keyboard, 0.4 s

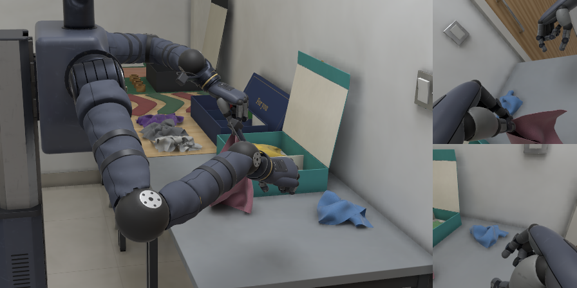R 155 576 1475, -3 77 64, 94 -19 27, 21, tips 15 22 124, 15 71 125, 6 43 74, -10 40 66, -21 39 60. L 67 513 1709, 21 98 -6, -88 22 43, 0, tips 16 -41 126, 18 -53 126, 7 -45 63, -10 -43 56, -22 -42 51. Base. Camera 1556, 1 31 95, 100 -2 0

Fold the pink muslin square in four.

R> r9 w10 i4 L> d18 r24 s10 k3 q12 l3
